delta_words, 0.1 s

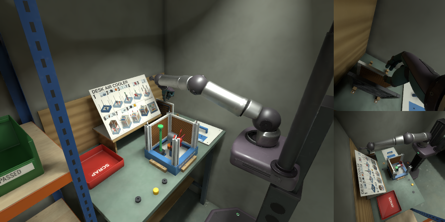R 0 537 1264, -8 98 17, 62 -9 78, 23, tips 16 28 125, 24 66 126, 6 66 126, -10 40 66, -22 39 60. Base. Camera 735, 0 46 89, 100 -1 0

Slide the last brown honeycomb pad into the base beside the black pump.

R down 25 close 1t500500500i500500500m500500500r500500499l500500500 B500500500
